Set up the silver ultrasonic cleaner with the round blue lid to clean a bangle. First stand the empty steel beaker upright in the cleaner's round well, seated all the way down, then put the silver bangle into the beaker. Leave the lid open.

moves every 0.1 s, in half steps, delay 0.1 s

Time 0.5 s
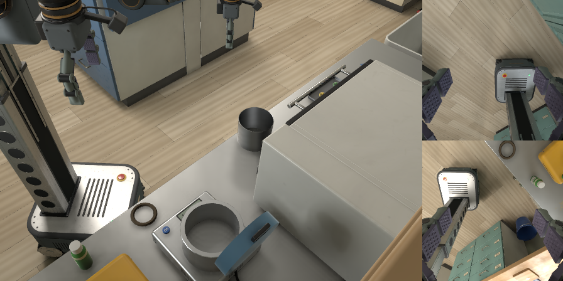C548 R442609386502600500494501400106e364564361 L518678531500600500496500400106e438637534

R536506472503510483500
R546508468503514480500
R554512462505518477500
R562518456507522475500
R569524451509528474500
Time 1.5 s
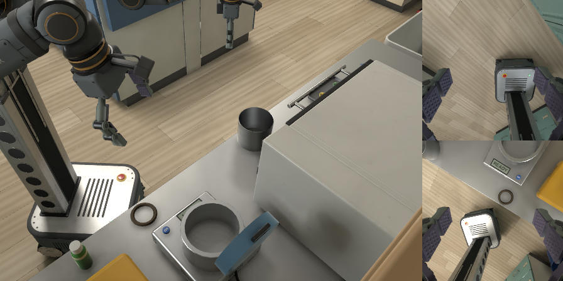C548 R467618369531595506466517408106e375595354 L518678531500600500496500400106e438637534

R594582477520546483500
R595592492521546488500
R596600511521546492500
R595608531520544498500
R593612552521542502500
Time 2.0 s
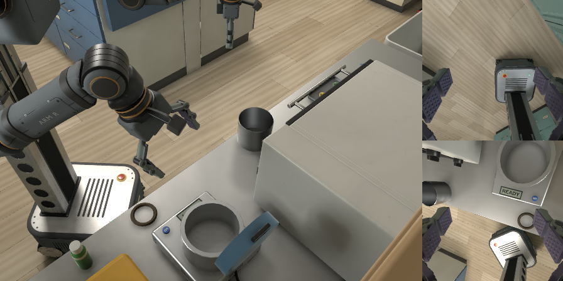C548 R487636365541591509442534426106e390621361 L518678530500600500496500400106e438637534

R588614572519540506500
R582610591519536509500
R576600608514532512500
R570586617510524517500
R565568626503514522500
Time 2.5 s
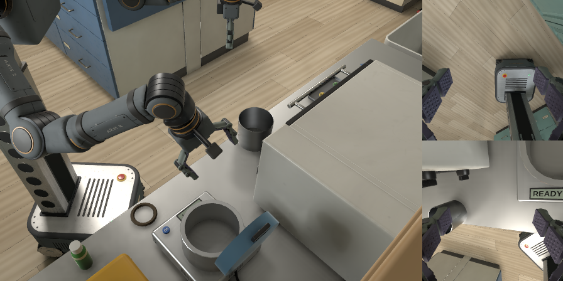C548 R504659380538592511423538448106e408641382 L518678531500600500496500400106e437637534

R559548632496504525500
R549528642491496526500
R540510646489490525500
R527496645486486525500
R518486639485482523500
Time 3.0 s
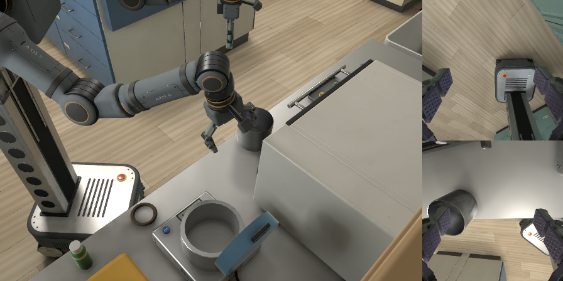C548 R516668407521597508417522448106e426642409 L518678531500600500496500400106e437637534

R508480629485482520500
R502476616484482516500
R497474600485484513500
R495474582485486510500
R493478563489490508500
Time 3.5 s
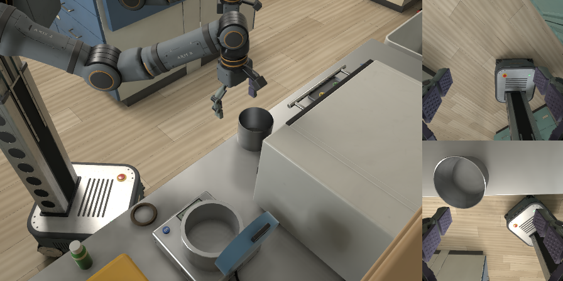C548 R518664431508600499422505437106e435633430 L518678531500600500496500400106e437637534

R494484543492492506500
R495490523
hold
hold
hold
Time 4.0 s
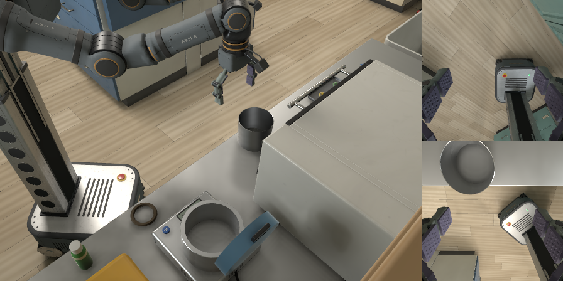C548 R518662438504600494425500434106e437629437 L518678531500600500496500400106e437637534

hold
hold
R494496499
hold
hold
R494498499
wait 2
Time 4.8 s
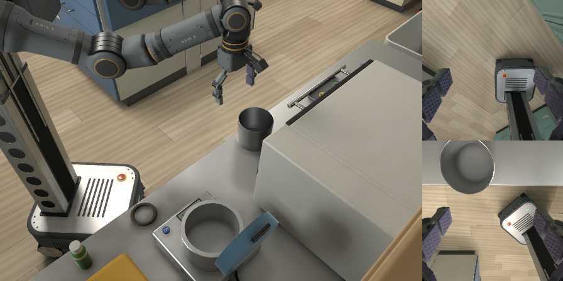C548 R517661438504600495425500434106e437629437 L518678531500600500496500400106e437637534

hold
R503510493500500500460
R511526485500500500460
R524556468500500500460
R535582456500500500460
R535596456502500499460
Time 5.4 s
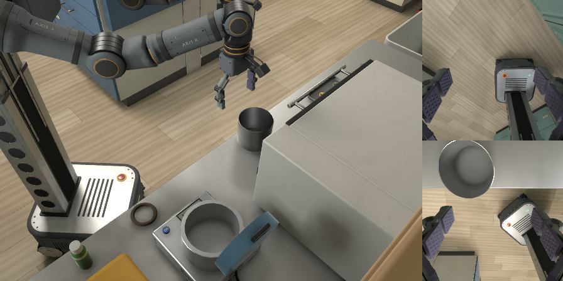C548 R519665437504600495425499434096e437629436 L518678531500600500496500400106e437637534

R526592464500500497460
R514574478500500497460
R503556490500500497468
R498532497
hold
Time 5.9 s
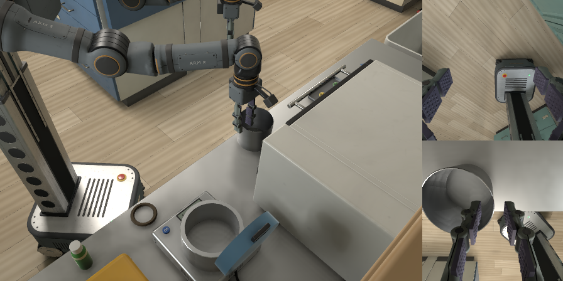C548 R525682430504600495425499434025e440623431 L518678531500600500496500400106e437637534

hold
hold
R494498499
hold
hold
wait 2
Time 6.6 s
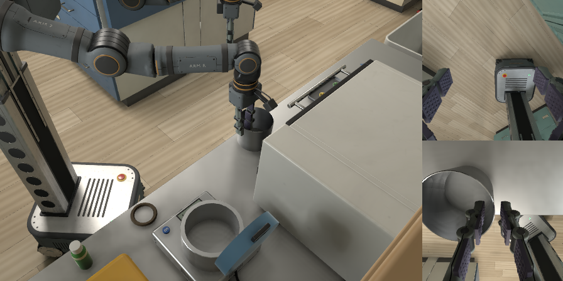C548 R525685430505600495425500434022e440623431 L518678531500600500496500400106e437637534

hold
R493496500
R491494501
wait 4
R494498499500500500478
hold
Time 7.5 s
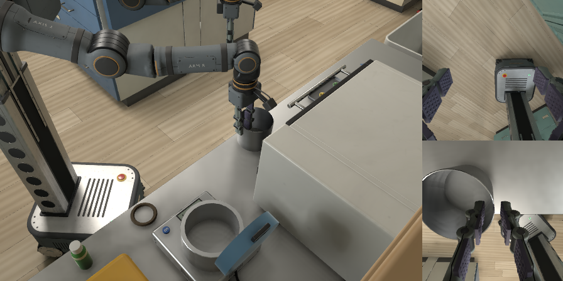C548 R524684430504600495425500434022e440624431 L518678531500600500496500400106e437637534

hold
hold
hold
hold
hold
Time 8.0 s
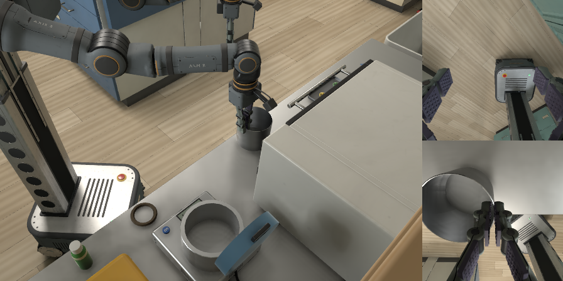C548 R525685430504600495425500434004e440623431 L518678531500600500496500400106e437637534

hold
R493494500
R493482500
R492464496
R493432483499498498500
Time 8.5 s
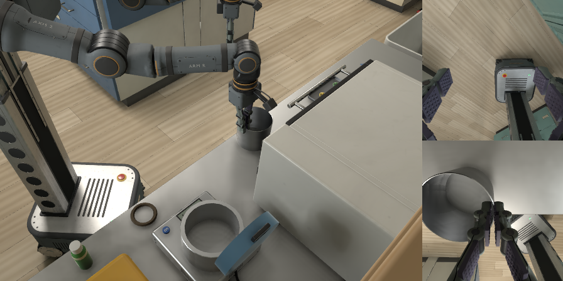C548 R524684430504600495425500434003e440624431 L518678531500600500496500400106e437637534

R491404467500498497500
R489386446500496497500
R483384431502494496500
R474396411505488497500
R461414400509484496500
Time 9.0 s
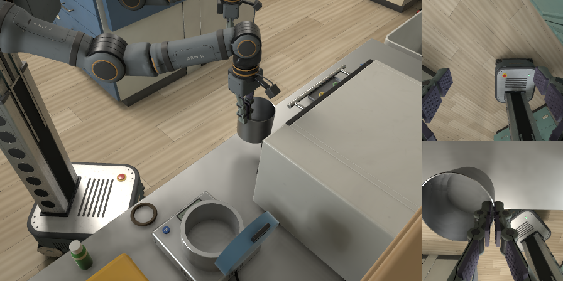C548 R524667423506600495426501432003e439625428 L518678531500600500496500400106e437637534

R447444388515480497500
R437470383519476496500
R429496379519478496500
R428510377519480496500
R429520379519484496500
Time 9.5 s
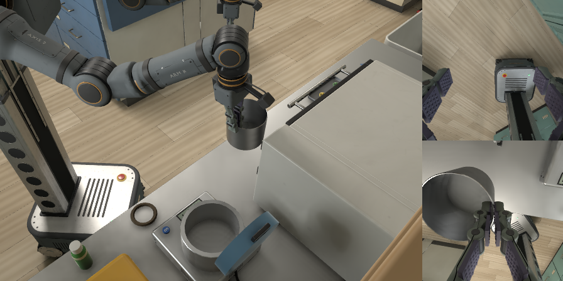C548 R514656402509599506436511424003e434631411 L518678531500600500496500400106e437637534

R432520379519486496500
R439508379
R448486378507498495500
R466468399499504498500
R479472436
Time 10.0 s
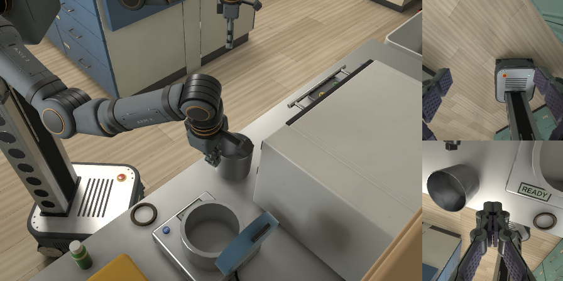C548 R502659377511598518444521420000e423633390 L518678531500600500496500400106e437637534

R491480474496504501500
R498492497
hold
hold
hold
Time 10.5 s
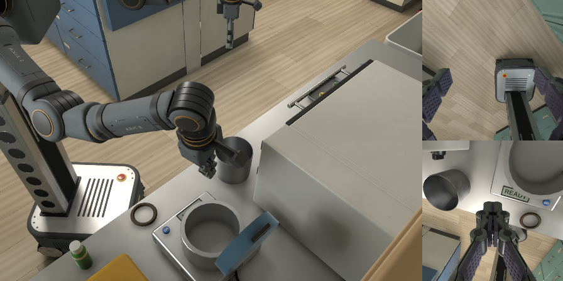C548 R500655369512598516442520421000e421630386 L518678531500600500496500400106e437637534

R500500514
R506504530497500500510
R520512559494500502508
R531520586490500503511
R541526606488500504500
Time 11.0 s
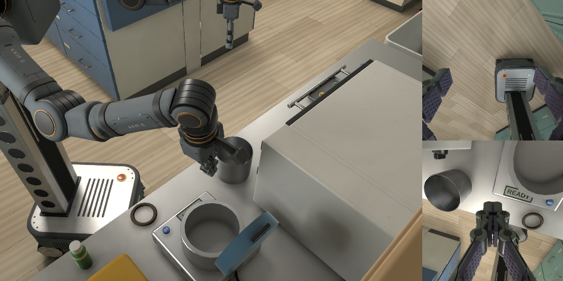C548 R501656372512598515442519421000e422631388 L517678530500600500496500400106e437637534

R543530616486500505508
R544532618486500505500
R544534618486500505504
R544536618487500502500
R544536618487502502500
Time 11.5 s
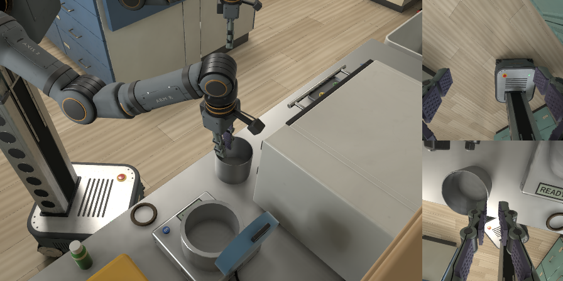C548 R510663394508599506441510420019e430635405 L518678531500600500496500400106e437637534

R542536615487502502500
R539536607488500504503
R531528586491500501500
R521522561493500500500
R510510535
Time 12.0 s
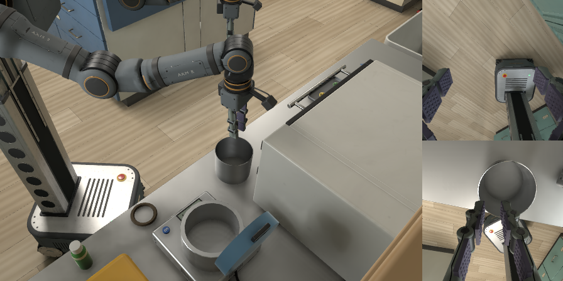C548 R519671416505600497441501420022e436631423 L518678531500600500496500400106e437637534

hold
hold
R497498500
hold
hold
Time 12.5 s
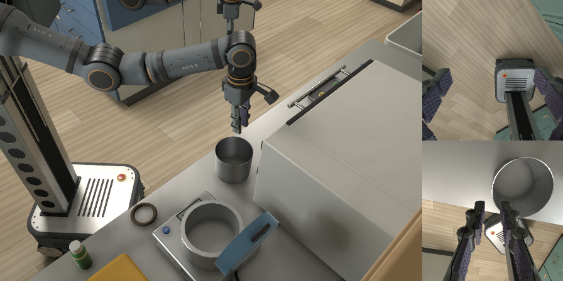C548 R521672420506600496440500420022e437630426 L518678531500600500496500400106e437637534

R502508496
R507522493
R511542487
R511556487
R509556491
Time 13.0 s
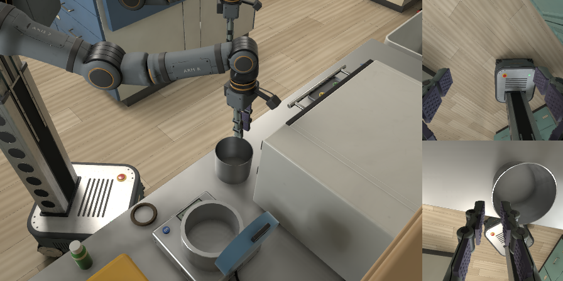C548 R522677419505600496440500420022e438628426 L518678531500600500496500400106e437637534

R502546496
R497528500
hold
hold
hold
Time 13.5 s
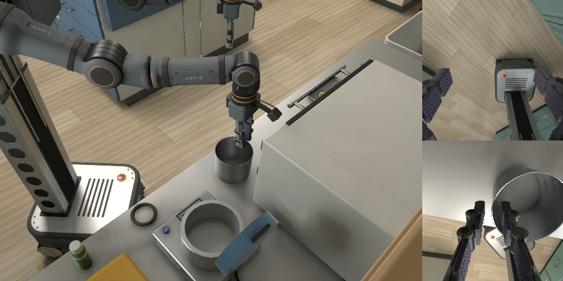C548 R524684418506600496440500420022e438627425 L518678531500600500496500400106e437637534

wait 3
R496498501
hold
hold
R496496501
hold
hold
R496496501500500500478
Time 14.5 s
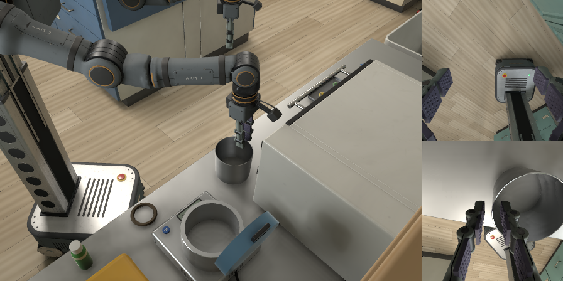C548 R524685418506600496440500420022e439626425 L518678531500600500496500400106e437637534

hold
hold
hold
hold
hold
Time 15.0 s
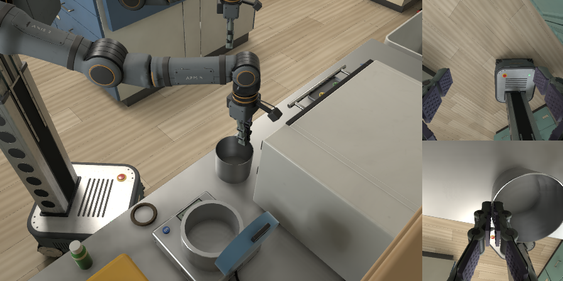C548 R524685418506600496440500420002e439626425 L518678531500600500496500400106e437637534

hold
hold
R494494499
R494482499
R493462497
R491426491
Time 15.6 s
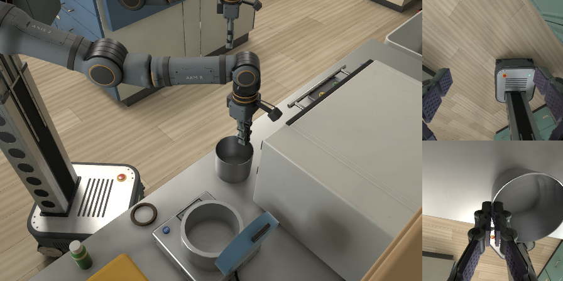C548 R524684418506600496440500420002e439626425 L518678531500600500496500400106e437637534

R491394484
R489372474
R485364462
R481370442
R476384421
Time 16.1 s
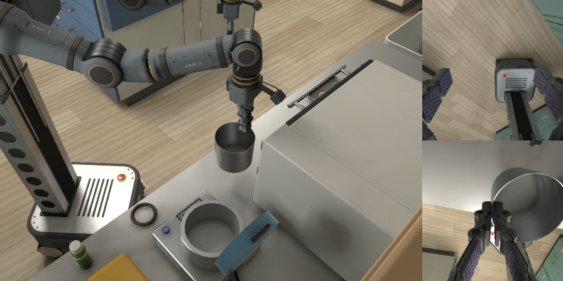C548 R523665415506600496440500420002e439624423 L518678531500600500496500400106e437637534

R470412396
R465442378
R461470366
R461488361
R462498360
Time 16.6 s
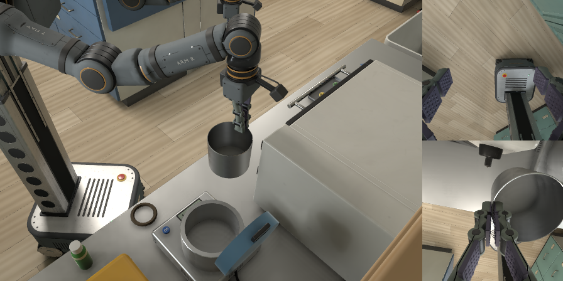C548 R518649395506600496440500420002e439620411 L518678531500600500496500400106e437637534

R462502360
R463504365
R463504372
R469504394
R476502424
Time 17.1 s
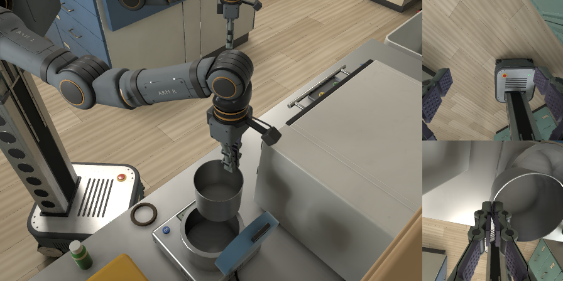C548 R511650367506600496440500420002e435617396 L518678531500600500496500400106e437637534

R486500459
hold
hold
hold
hold
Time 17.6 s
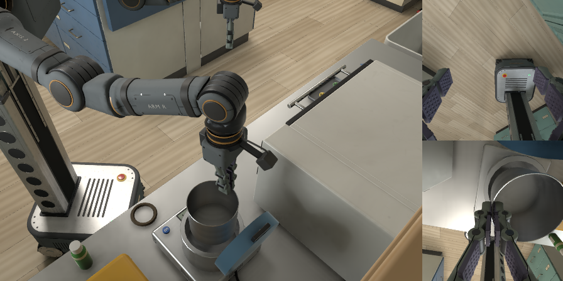C548 R509650356506600496440500420002e433613392 L518678531500600500496500400106e437637534

hold
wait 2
R495496506
hold
R495496506
hold
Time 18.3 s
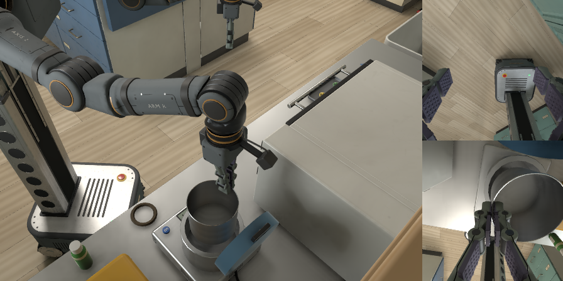C548 R509650357506600496440500420002e433614392 L518678530500600500496500400106e437637534

hold
R497514502497500502500
R497532502495500503500
R497562502
R497580502
R497590502
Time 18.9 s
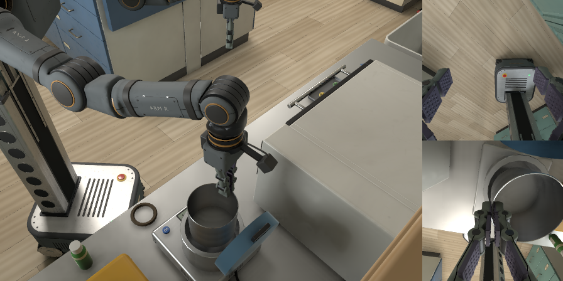C548 R509655357504600494440498420002e433615393 L518678531500600500496500400106e437637534

R495584503
R495564503
R495542503
hold
hold
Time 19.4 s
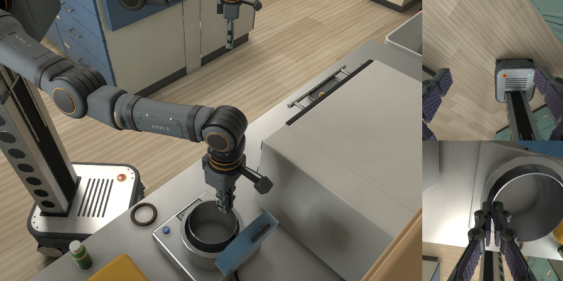C548 R509671356504600494440498420002e432620394 L518678530500600500496500400106e437637534

hold
hold
hold
R495500503500500500516
hold
hold
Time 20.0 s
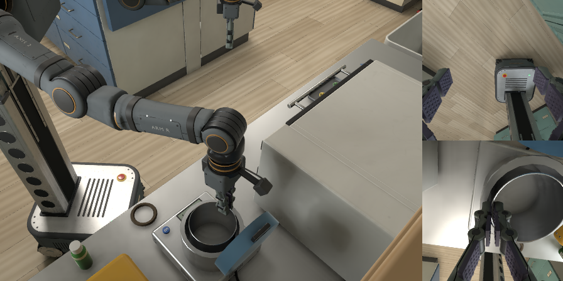C548 R509672357504600494440497420002e432620394 L518678531500600500496500400106e437637534

hold
hold
hold
hold
hold
